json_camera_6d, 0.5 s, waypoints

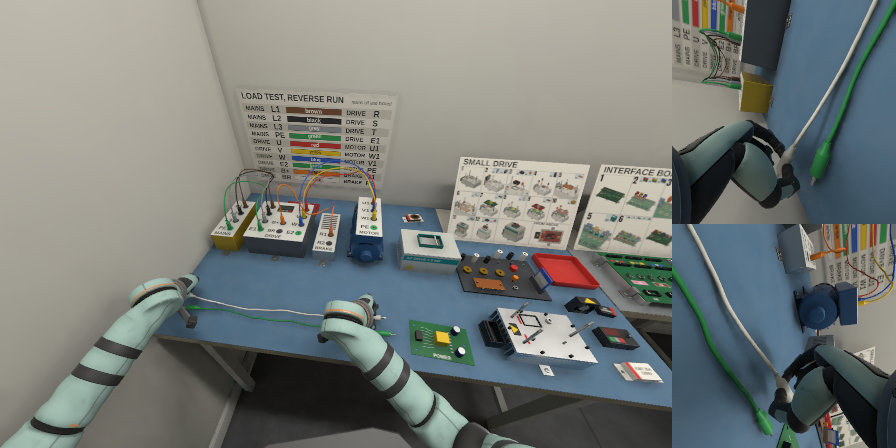R 104 251 592, 49 71 51, 16 -65 74, 1, tips 14 29 89, 16 48 92, 6 37 55. L -429 203 638, -51 60 62, -14 65 -74, 0, tips 15 -29 89, 17 -49 91, 6 -36 54. Base. Head -7 36. Camera 602, 1 -75 -66
{"right": {"position": [0.104, 0.251, 0.592], "rotation": [-0.859, 0.276, 0.431, 0.163, -0.651, 0.741], "gripper": 0.001, "thumb": [0.014, 0.029, 0.089], "index": [0.016, 0.048, 0.092], "middle": [0.006, 0.037, 0.055]}, "left": {"position": [-0.429, 0.203, 0.638], "rotation": [0.848, 0.466, 0.253, -0.138, 0.655, -0.743], "gripper": 0.000, "thumb": [0.015, -0.029, 0.089], "index": [0.017, -0.049, 0.091], "middle": [0.006, -0.036, 0.054]}, "base": [0.000, 0.000, 0.000], "head": [-0.121, 0.620]}

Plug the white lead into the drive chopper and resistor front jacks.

{"right": {"position": [0.102, 0.241, 0.583], "rotation": [-0.858, 0.277, 0.432, 0.164, -0.651, 0.741], "gripper": 0.000, "thumb": [0.016, 0.036, 0.086], "index": [0.017, 0.039, 0.087], "middle": [0.006, 0.038, 0.052]}, "left": {"position": [-0.426, 0.192, 0.629], "rotation": [0.848, 0.466, 0.254, -0.138, 0.655, -0.743], "gripper": 0.000, "thumb": [0.016, -0.035, 0.086], "index": [0.017, -0.042, 0.087], "middle": [0.006, -0.037, 0.053]}, "base": [0.000, 0.000, 0.000], "head": [-0.120, 0.621]}
